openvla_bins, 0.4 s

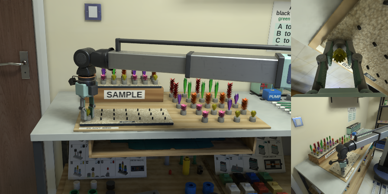R -229 71 1127, -3 96 29, 62 -21 75, 26. Base. Camera 445, 3 -96 -29

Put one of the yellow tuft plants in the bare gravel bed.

128 128 128 128 128 128 113 128 128 128
